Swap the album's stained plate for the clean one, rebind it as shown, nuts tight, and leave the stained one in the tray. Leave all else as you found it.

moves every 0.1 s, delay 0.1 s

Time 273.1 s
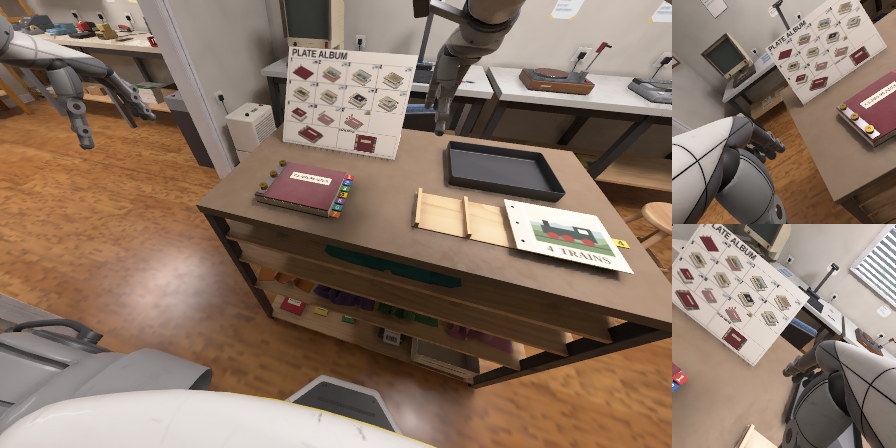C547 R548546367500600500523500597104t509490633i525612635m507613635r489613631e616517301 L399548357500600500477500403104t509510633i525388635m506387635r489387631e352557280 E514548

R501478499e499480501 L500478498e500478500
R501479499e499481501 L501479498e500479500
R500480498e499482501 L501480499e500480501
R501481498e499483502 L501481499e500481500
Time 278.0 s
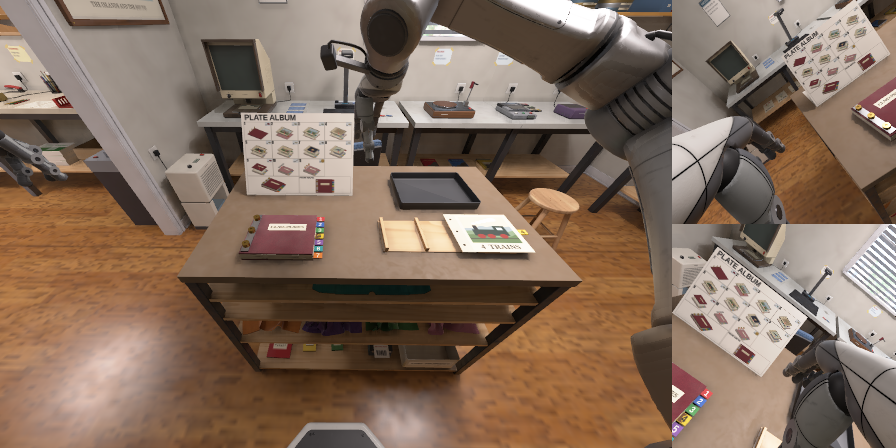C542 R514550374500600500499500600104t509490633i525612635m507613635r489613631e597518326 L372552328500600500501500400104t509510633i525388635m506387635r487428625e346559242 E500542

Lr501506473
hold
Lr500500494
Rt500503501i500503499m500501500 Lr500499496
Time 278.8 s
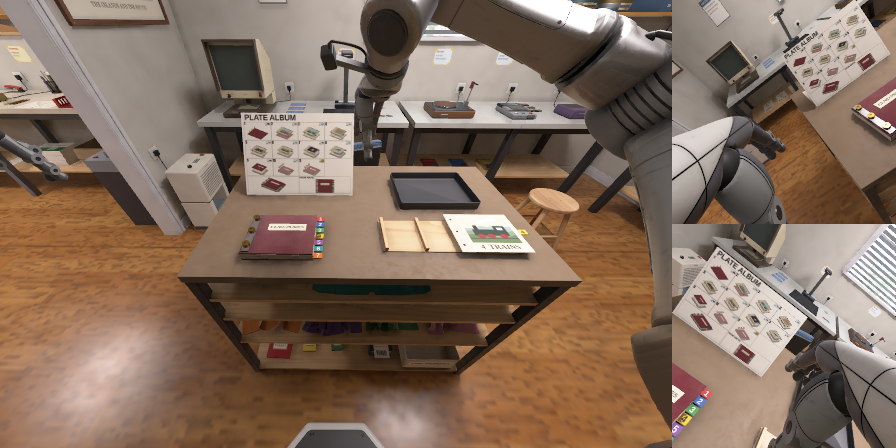C542 R514550374500600500499500600096t512513638i526626629m506623634r488618630e597518326 L372552328500600500501500400104t509510633i526388635m506387635r489456571e346559242 E500542

Rt513560465i502515485r495524484
Rm499513489
Rt503510489i499498501m500505495
Rt499495499i493477519m499479513r500492506
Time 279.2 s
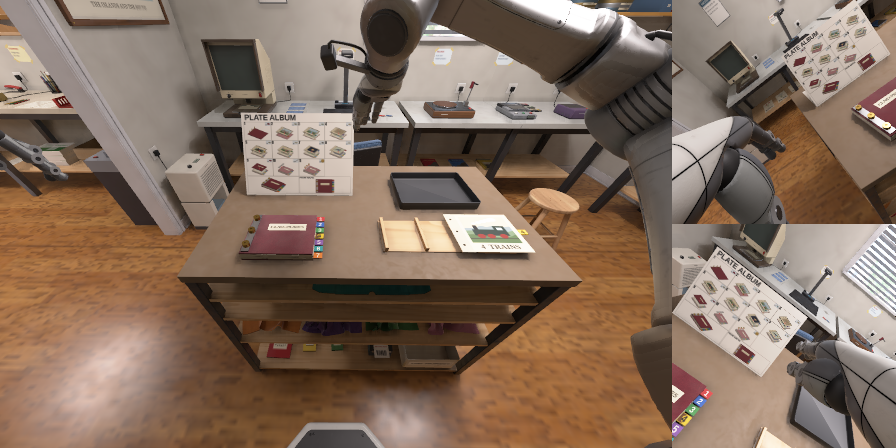C542 R514550374500600500499500600039t530601605i529653608m505660616r482652611e597518326 L372552328500600500501500400104t509510633i526388635m506387635r489456571e346559242 E500542

Rt496477500i489443530m499423519r502451520
Rt494457492i492416523m501392484r505405499
Rt494453486i496425508m503412452r507405460
Ri501452498m503459450r506442447
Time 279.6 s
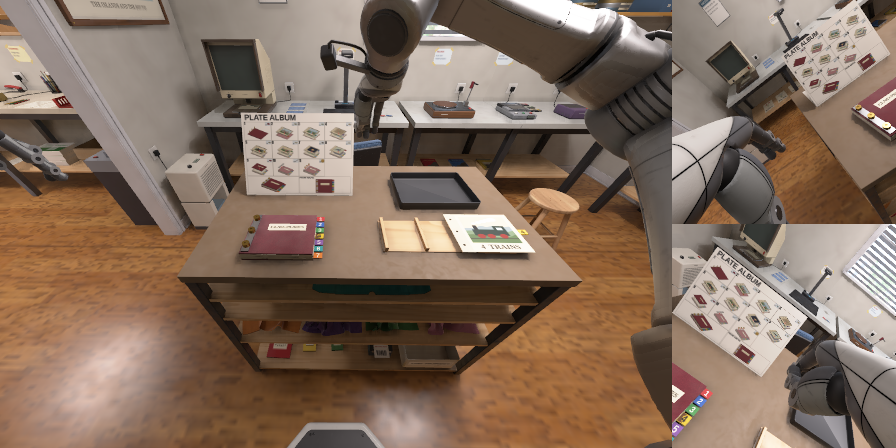C542 R514550374500600500499500600000t526582605i518602637m504588632r483601630e597518326 L372552328500600500501500400104t509510633i526388635m506387635r489456571e346559242 E500542

Rr503483463
Rt500497495i501493498m500499492
Rt500499497i500498499r500500493
Rm500500499r500501495 L502499499
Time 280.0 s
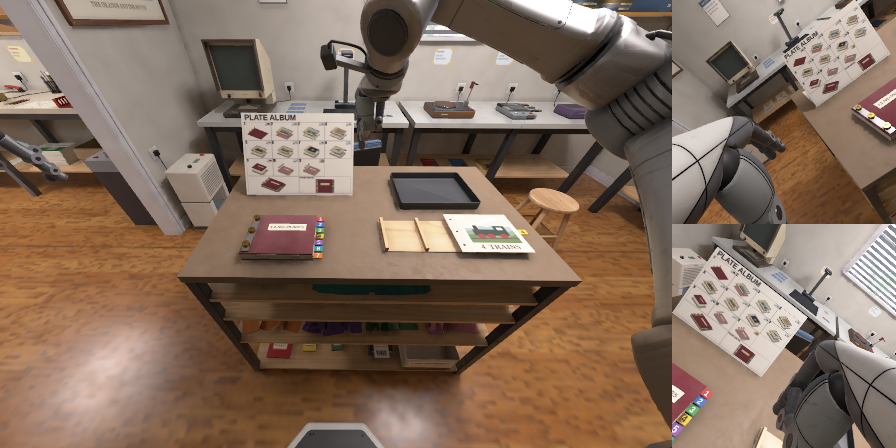C542 R514550374500600500499500600000t522549591i519553635m507547582r489543576e597518326 L372552328500600500501500400104t509510633i526388635m506387635r489456571e346559242 E500542

Rt500500498 L503500501
Rt500500498 L504502505500501499500
Ri500502501 L506505509500501498500e501501509
Rt500501498i500502501 L509507514501501497500e501505511
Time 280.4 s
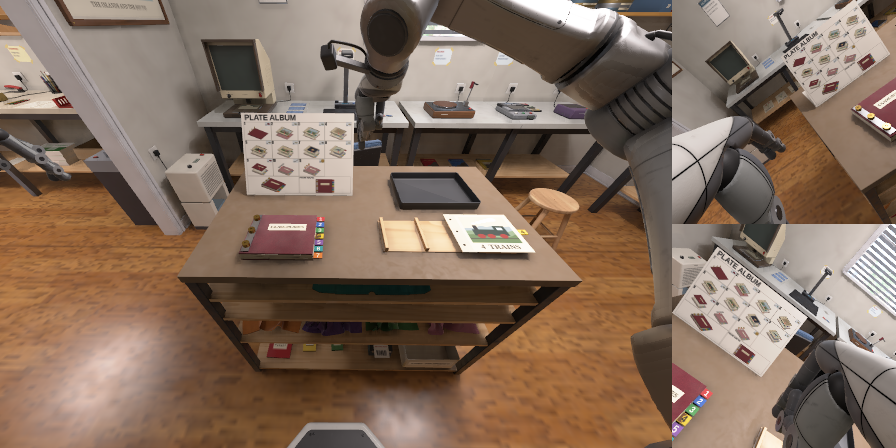C542 R514550374500600500499500600000t522547590i519550634m507547580r489544572e597518326 L373553329501600500501500400104t509510633i526388635m506387635r489456571e346559242 E500542

Rt500501498 L512509518501502496500e501506513
Rt500501498 L515511522501502496500e502504517
L518513526501503496500e503503521
L522514529501503495500e503505521
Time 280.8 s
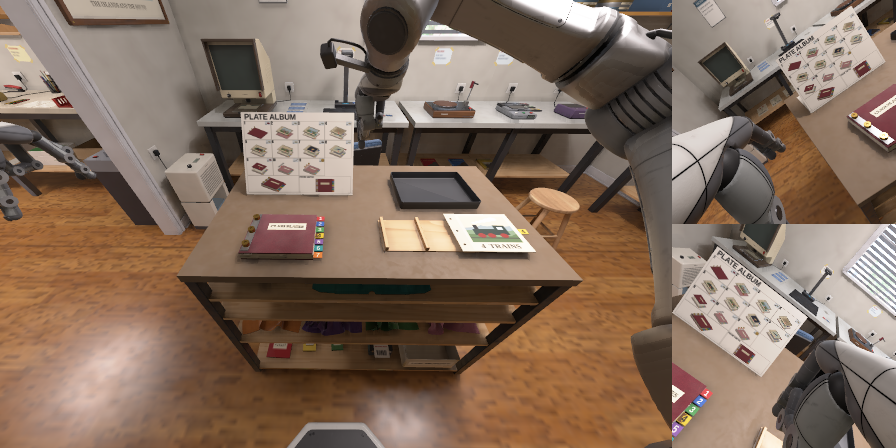C542 R514549374500600500499500600000t522547588i519552635m507547580r489544572e597518326 L377556337506600500498500400104t509510633i526388635m506387635r489456571e346560248 E500542

L525517531501503495500e504507524
L529518533501504495500e506505529
L532519535501504495500e506503528
L536520536501505495500e507501529
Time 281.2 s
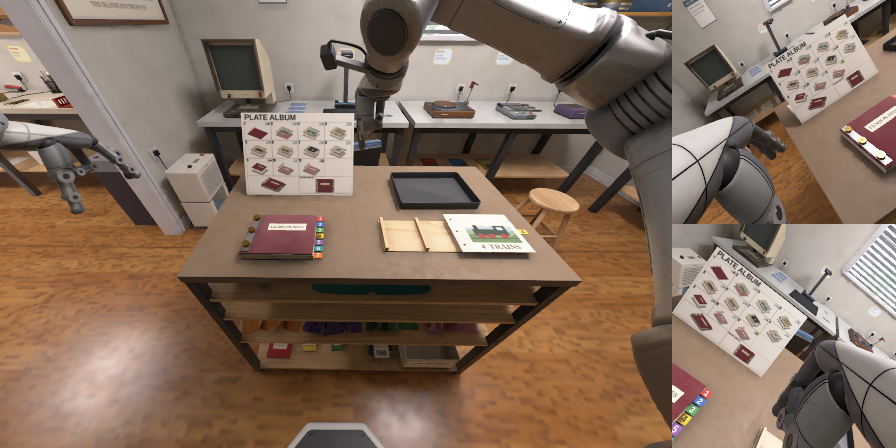C542 R514550374500600500499500600000t522548587i519552635m507547580r489544572e597518326 L387564350512599499493500400104t509510633i526388635m506387635r489456571e348561258 E500542

L538520535501505496500e509499533
L541520534501505497500e510498533
L542521533502505497500e511496532
L542520531502505498500e512491532
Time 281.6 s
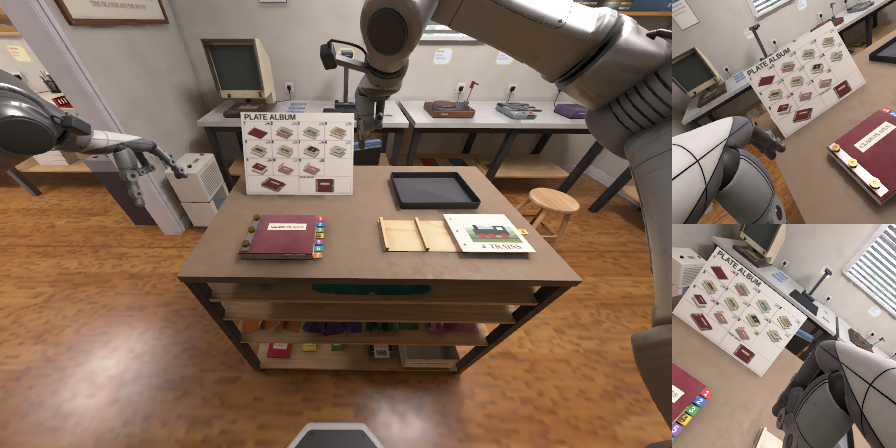C542 R514549373500600500499500600000t522548587i519552635m507547580r489544572e597518326 L400571363516599497487499401104t509510633i526388635m506387635r489456571e351560271 E500542

L541520528501505500500e513489532
L539520526502505501500e514489531
L536519523502505501500e514486529
L533519520502504502500e513484525
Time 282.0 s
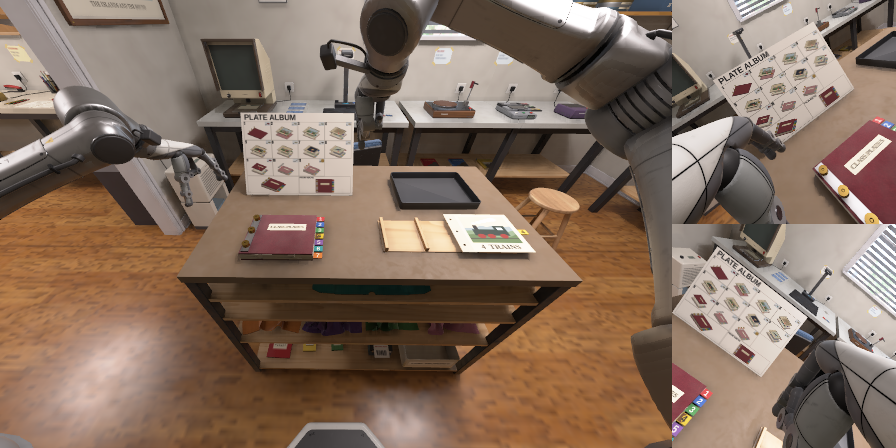C542 R514550373500600500499500600000t522548587i519552635m507547580r489544572e597518325 L418582378517599496478499402104t509510633i526388635m506387635r489456571e356555283 E500542

Re499503501 L529517518502504503500e514481524
L525515515502504504500e515480523
L520514513502503504500e514481520
L516513512503503504500e514480518
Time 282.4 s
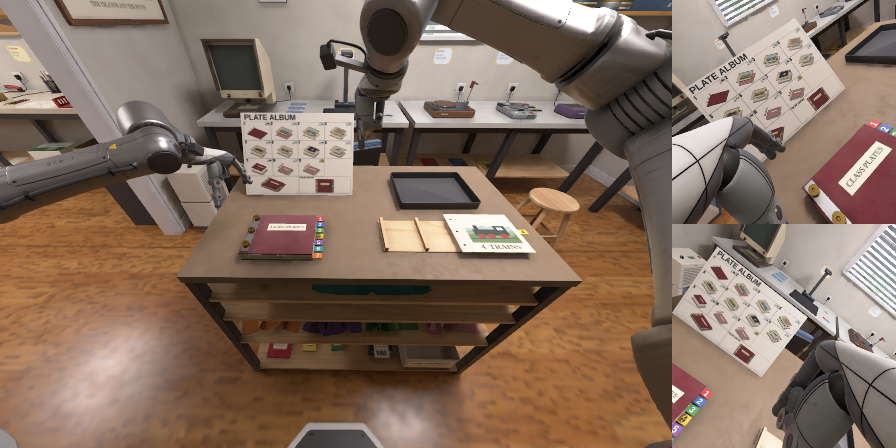C542 R514550373500600500499500600000t522548587i519552635m507547580r489544572e597518325 L429590386512599496472499404104t509510633i526388635m506387635r489456571e361547293 E500542

L511511510503503504500e512482514
L507509508502502504500e512483513
L505507506502502504500e511484511
L503505505502502504500e510484509
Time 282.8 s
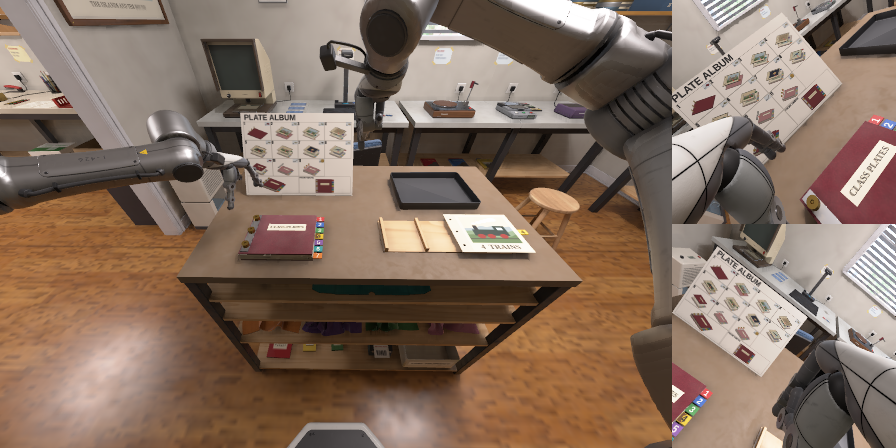C542 R514550373500600500499500600000t522548587i519552635m507547580r489544572e597518325 L433595391506600498469500405104t509510633i526388635m506387635r489456571e366539298 E500542

L502504504502501503500e508489507
L501502503501500502500e507493507
L500501501501500502500e505495505
hold
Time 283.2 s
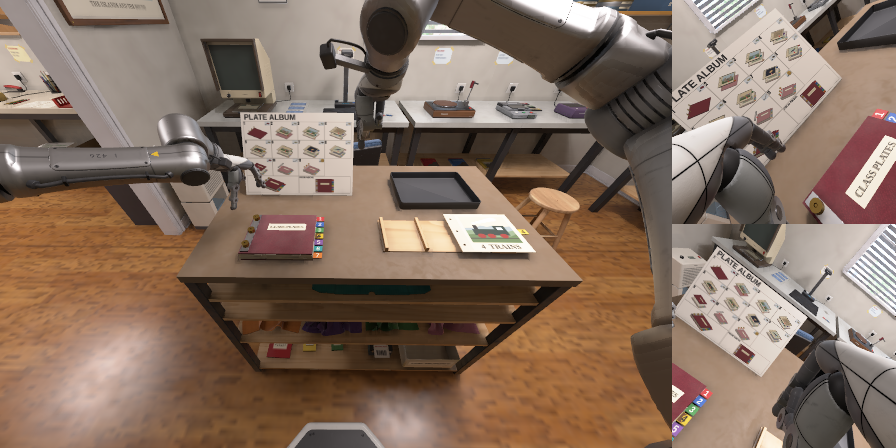C542 R514549373500600500499500600000t522548587i519552635m507547580r489544572e597518325 L434597393501600499467500406104t509510633i526388635m506387635r489456571e368534301 E500542

L500499499
hold
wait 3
L502498498
hold
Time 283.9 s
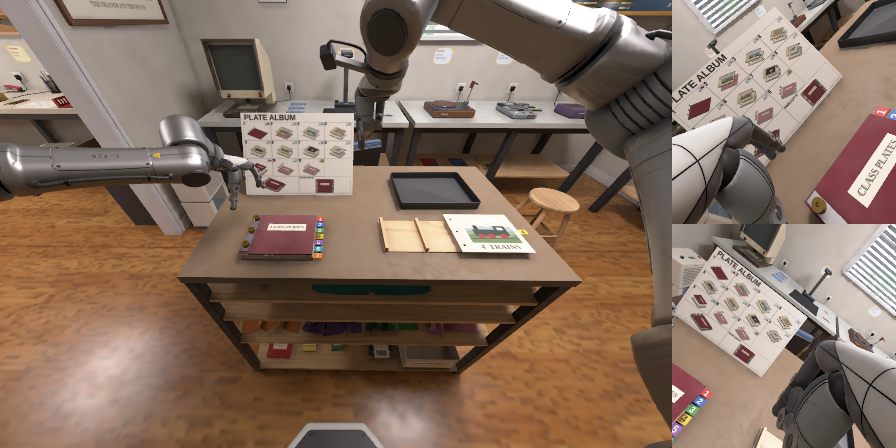C542 R514550373500600500499500600000t522548587i519552635m507547580r489544572e597518325 L434597393500600500467500406104t509510633i526388635m506387635r489456571e369533301 E500542

hold
hold
R486507501500496501500 L501500499500518500500t501495501i500504501m500503500
R471515503501492502500 L501502498499535501500t501491501i500508501m500507500
R457525505501487503500 L499504499500541500500t502489500i500510500m500510500
